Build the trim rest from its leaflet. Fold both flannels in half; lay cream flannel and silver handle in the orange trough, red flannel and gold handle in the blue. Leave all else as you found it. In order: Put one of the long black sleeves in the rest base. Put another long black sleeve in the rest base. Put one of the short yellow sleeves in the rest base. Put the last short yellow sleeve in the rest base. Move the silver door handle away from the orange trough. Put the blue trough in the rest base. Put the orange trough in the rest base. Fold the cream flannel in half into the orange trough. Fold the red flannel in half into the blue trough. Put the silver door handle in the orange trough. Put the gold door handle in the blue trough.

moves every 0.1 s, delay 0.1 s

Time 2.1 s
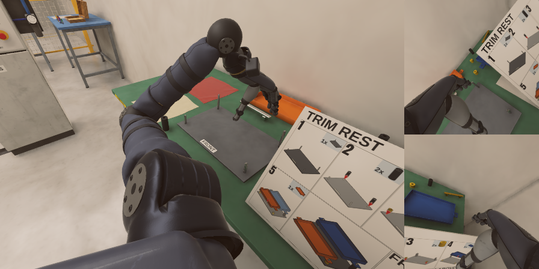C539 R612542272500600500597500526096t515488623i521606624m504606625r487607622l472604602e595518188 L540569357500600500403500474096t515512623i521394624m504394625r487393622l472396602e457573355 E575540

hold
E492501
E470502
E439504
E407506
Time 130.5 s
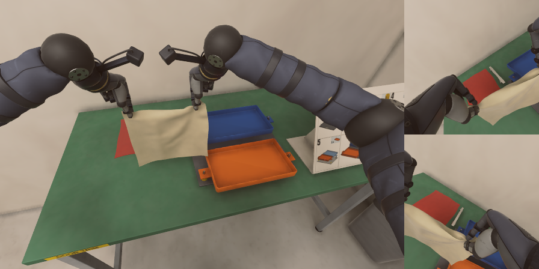C544 R500576363487599498480499598000t515529624i518543623m506545563r490543556l478542551e580552310 L455576354512599502520500402000t515469624i518456623m506455562r490457556l478458551e383555291 E503545

R552500505 L552501504
R552500505500499500500 L553500504
R552500505 L553499504500499500500
R552500505 L553500504
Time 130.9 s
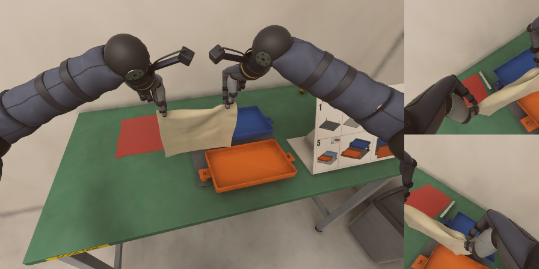C544 R523577366487599498479499598000t515529624i518543623m506545563r490543556l478542551e598554302 L478577356512599502520500402000t515469624i518456623m506455562r490457556l478458551e401555306 E503545

R552500504e531500479 L552500504e547494521
R552499504499499499500 L551500504e547492518
R551500504 L551500503501499500500
R547500505 L547500503
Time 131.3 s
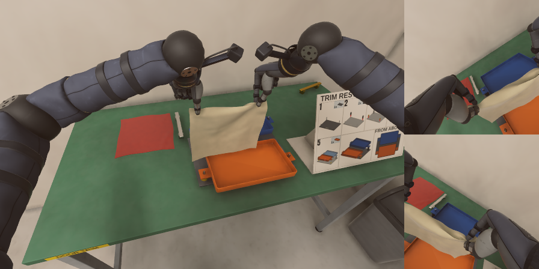C544 R547576367488599497478500598000t515529624i518543623m506545563r490543556l478542551e611554293 L501576358512599502521500402000t515469624i518456623m506455562r490457556l478458551e422552316 E503545

R542499505e518498482 L542499503e537488506
R533500503500500500500e509497492 L533499502e528483504
R523500501e509500490 L523499501e521489502
R512500500 L511500501e512498501
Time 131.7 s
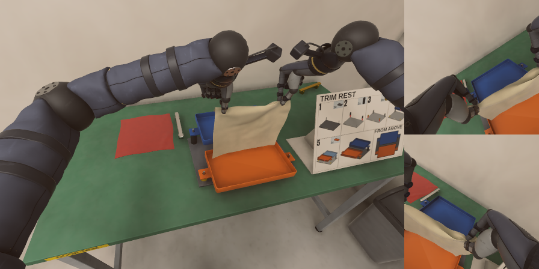C544 R563577369488599497478500598000t515529624i518543623m506545563r490543556l478542551e618555286 L518576359511599503522500402000t515469624i518456623m506455562r490457556l478458551e439548319 E503545

L503500501e503499500
hold
hold
hold
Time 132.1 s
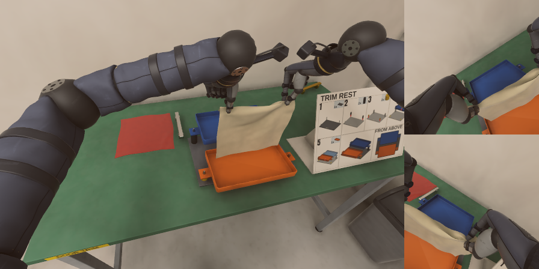C544 R566576369488599497478500598000t515529624i518543623m506545563r490543556l478542551e620555284 L520576359512599503522500402000t515469624i518456623m506455562r490457556l478458551e442547319 E503545

R500500500 L500500499
hold
L500500499
hold
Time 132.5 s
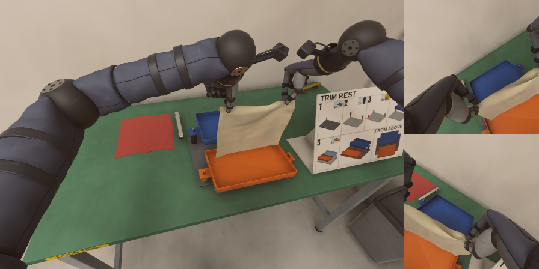C544 R566576369488599497478500598000t515529624i518543623m506545563r490543556l478542551e620555284 L520576359512599503522500402000t515469624i518456623m506455562r490457556l478458551e442547319 E503545

L500500499
hold
hold
hold
hold
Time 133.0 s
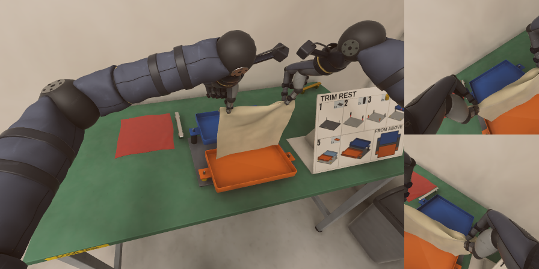C544 R566576369488599497478500598000t515529624i518543623m506545563r490543556l478542551e620555284 L520576359512599503522500402000t515469624i518456623m506455562r490457556l478458551e442547319 E503545

hold
hold
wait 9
R500501500 L499501500
R500510501 L499509502
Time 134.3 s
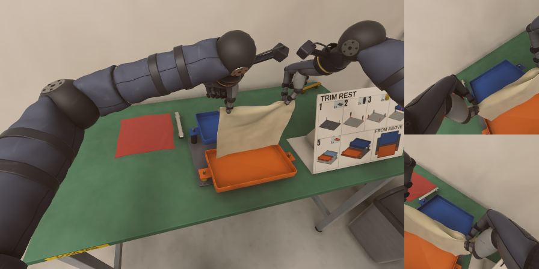C544 R566576369488599497478500598000t515529624i518543623m506545563r490543556l478542551e620555284 L520576359512599503522500402000t515469624i518456623m506455562r490457556l478458551e442547319 E503545

R499519503 L499518504
R499526504 L500524504
R500530503 L501527500
R502529495 L502526491
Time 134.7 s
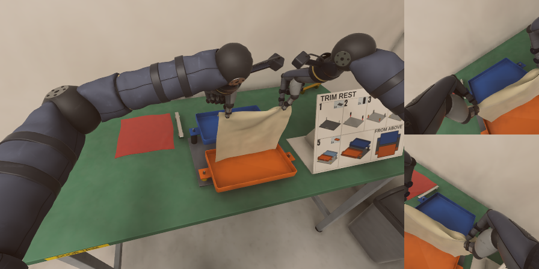C544 R566584370488599497478500598000t515529624i518543623m506545563r490543556l478542551e620558284 L520583360512599503522500402000t515469624i518456623m506455562r490457556l478458551e441551319 E503545

R504525486501500500500e511507485 L504523484
R505523480 L505521480
R505522478 L505521478
R505522478 L505521479e502510499
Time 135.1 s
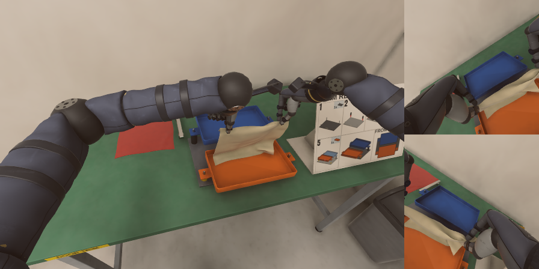C544 R567596366488599498478499598000t515529624i518543623m506545563r490543556l478542551e624562278 L522594354512599503522500402000t515469624i518456623m506455562r490457556l478458551e441558319 E503545

R505522479 L504521480
R505522479 L504521480
R505522478 L505521480
R505522478 L505520480
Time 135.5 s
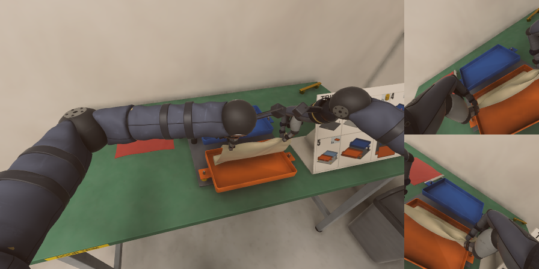C544 R569606356488599498478499598000t515529624i518543623m506545563r490543556l478542551e629565269 L524604345512599503522500402000t515469624i518456623m506455562r490457556l478458551e442563318 E503545

R505521480 L505520480
R504517484 L504516484
R502513487 L502512488
R501507493 L501507493
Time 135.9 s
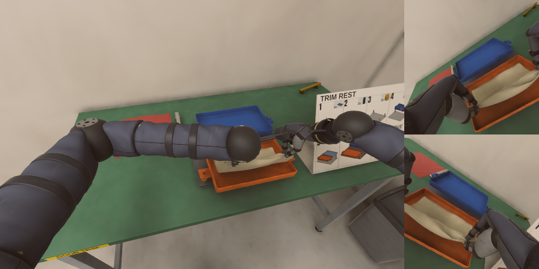C544 R571615347488599498478499598000t515529624i518543623m506545563r490543556l478542551e632566261 L526612337512599503522500402000t515469624i518456623m506455562r490457556l478458551e445569317 E503545

hold
R500500500
hold
hold
hold
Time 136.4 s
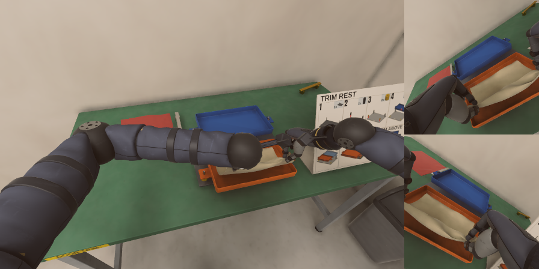C544 R571617346488599498478499598000t515529624i518543623m506545563r490543556l478542551e633567260 L526614335512599503522500402000t515469624i518456623m506455562r490457556l478458551e445570317 E503545

hold
L499499501
hold
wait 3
R498502508 L498503509e497498500
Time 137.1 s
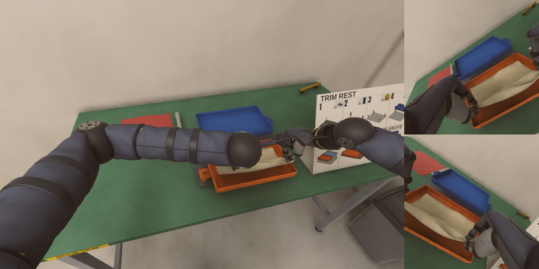C544 R571616346488599498478499598000t515529624i518543623m506545563r490543556l478542551e633567260 L526614335512599503522500402000t515469624i518456623m506455562r490457556l478458551e445570317 E503545

R496505517 L496507518e495498500
R494508523 L494510524e493499500
R494511526 L493513526
R494513526 L494514526
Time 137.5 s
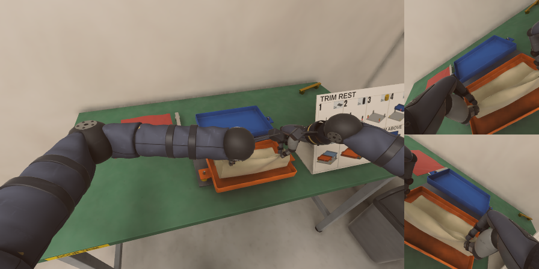C544 R570619353488599498478500598000t515529624i518543623m506545563r490543556l478542551e630569265 L524617343512599503522500402000t515469624i518456623m506455562r490457556l478458551e443570317 E503545

R494514523 L495516524
R495516521 L495519522
R495519521 L495521520
R495521519 L495523518
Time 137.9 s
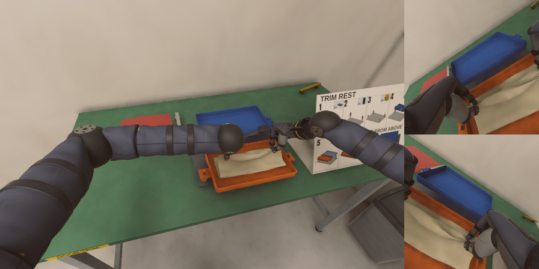C544 R567626364488599497478500598000t515529624i518543623m506545563r490543556l478542551e624573273 L522625354512599503522500402000t515469624i518456623m506455562r490457556l478458551e441572316 E503545

R496520517 L495523516e501507498
R498517512 L497520512e502504499
R498513508 L498514508
R499507504e497500504 L499507503
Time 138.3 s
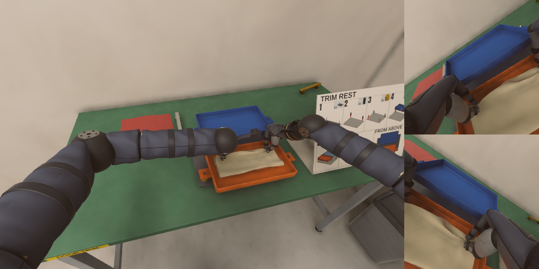C544 R566635370488599498478500598000t515529624i518543623m506545563r490543556l478542551e618578279 L520635360512599503522500402000t515469624i518456623m506455562r490457556l478458551e442575315 E503545

hold
R501499500 L500500500
hold
hold
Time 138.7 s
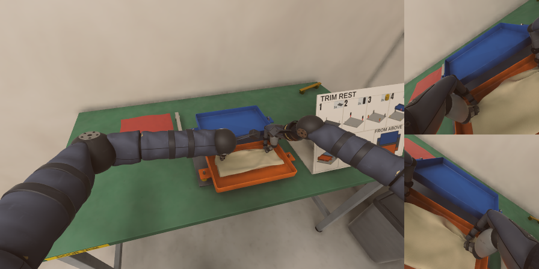C544 R566636371488599498478499598000t515529624i518543623m506545563r490543556l478542551e618578280 L520636361512599503522500402000t515469624i518456623m506455562r490457556l478458551e442576315 E503545

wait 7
Rt502517495i502490495 Lt501483495i502512494m500500501
Rt501510498i500501500m500499504r500500503l500499501 Lt501490497i500500499m500501505r500500503l500501501
R499500501t500502499i497519503m500500507r500497505l501498506 L500500501t500499500i498485502m500501509r500502507l501502505
Rt500498500i497521502m500499510r500497509l501497506 Lt500504500i497479502m500500508r500502506l501502508
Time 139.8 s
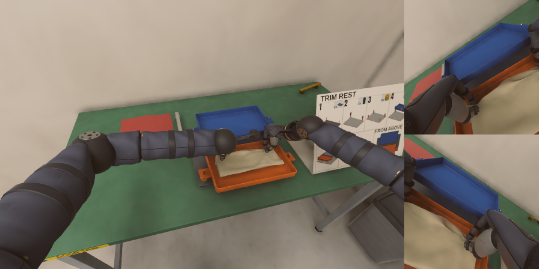C544 R566636371488599498478499598000t514530624i518545624m506544565r490543557l478541551e618578280 L520636361512599503522500402000t515468624i518453624m506456565r490457557l478459552e442576315 E503545

Rt500495501i497522501m500499508r500498507l501498507 Lt500506501i497479501m500500506
Ri499512500m500499504 Li498487501m500501504r500500502
Rm500500502r500500502l500500502 Lm500500502r500500502
Rr500500501 Li499496500m500500501
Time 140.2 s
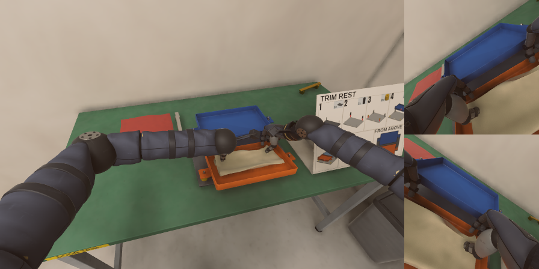C544 R566636371488599498478499598012t514527625i515566625m506544574r490540565l479539559e617578280 L520636361512599503522500402012t515473625i515435625m506456574r490459563l479461559e442576315 E503545

L499500501r500500502
R500500501i499502501
R500499502 L499498502
R499497503 L499497503i500496501r500501501
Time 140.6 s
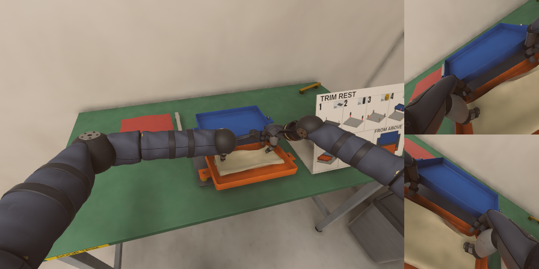C544 R566635372488599498478499598013t515527625i515566625m506544574r490540566l479539559e617578280 L520635361512599503522500402013t515473625i515434624m506456574r490459565l479461559e442576315 E503545

R499495503i499503501 L499496503
R499492503 L499492503
R499487503 L499487504i499495502
R499482503 L499482504i499497501
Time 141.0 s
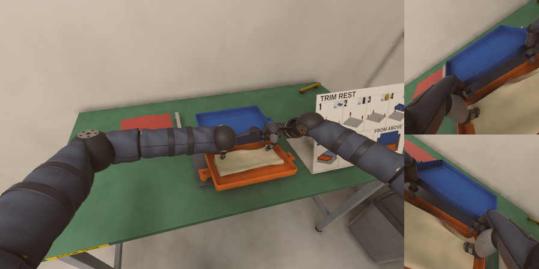C544 R565632373488599498478499598013t515527625i515566626m506544575r490540566l479539559e617577281 L520632362512599503522500402014t515473625i515432625m506456574r490460566l479461559e441575315 E503545

R499478502i500501500 L499477502i500502500
R500473501i500499499 L499473500i500503499
R500471500 L500472500e499484504
R499473500 L500473500i500502500
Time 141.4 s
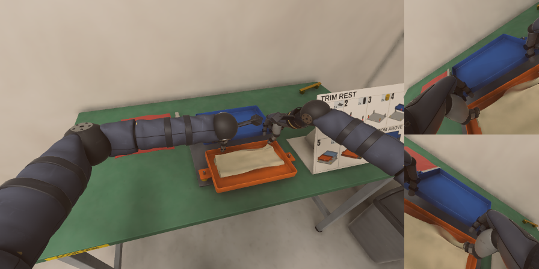C544 R565622373488599498478499598014t515527625i515567626m506544575r490540566l479539559e618573281 L520622363512599503522500402014t515473625i515432625m506456574r490460566l479461559e441571316 E503545

R500480500 L500480500i500501500
R500490500 L500491500
hold
hold
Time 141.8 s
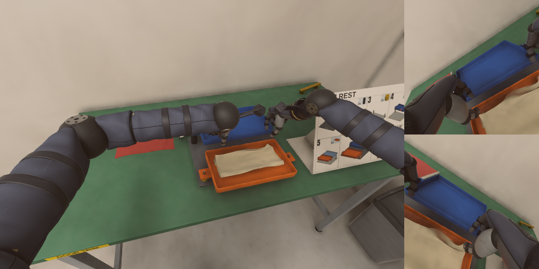C544 R565615373488599498478499598014t515527625i515566625m506544575r490540566l479539559e619570282 L520615363512599503522500402014t515473625i515434625m506456574r490460566l479461559e440566318 E503545

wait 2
B503500503
B512500514
B526501530
R497503504499499500500 L497502504 B539501543
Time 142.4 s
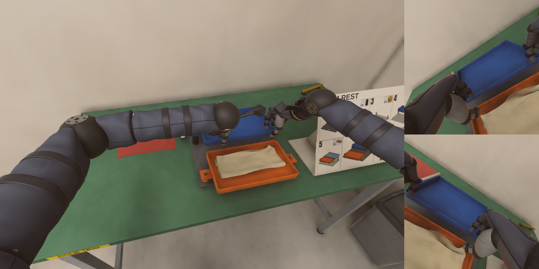C544 R565615374488599499478499598014t515527625i515566625m506544575r490540566l479539559e618571284 L520615364512599503522501402014t515473625i515434625m506456574r490460566l479461559e440566319 E503545

R496504507 B549502552
B554503560
L499500501 B555503563
B552503559
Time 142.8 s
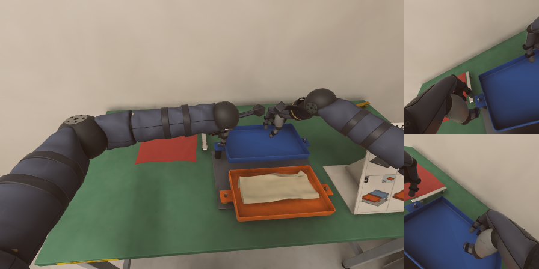C544 R565616373487599497477500597014t515527625i515566625m506544575r490540566l479539559e618570282 L519615363512599503522500402014t515473625i515434625m506456574r490460566l479461559e440566317 E503545

L499499498500499500500 B546502553
L499499498 B536501541
B522501526
R502498496 L502498496 B508500511
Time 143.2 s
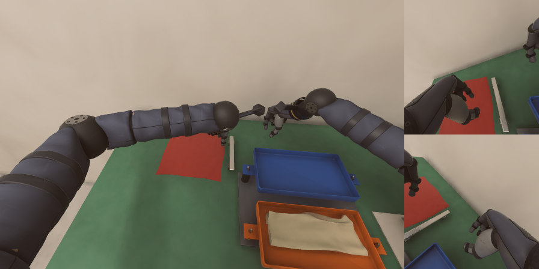C545 R565616373488599497477500597014t515527625i515566625m506544575r490540566l479539559e619570281 L520616363512599502523500403014t515473625i515434625m506456574r490460566l479461559e441566316 E503545

R503496493 L503497494501501500500
hold
hold
hold
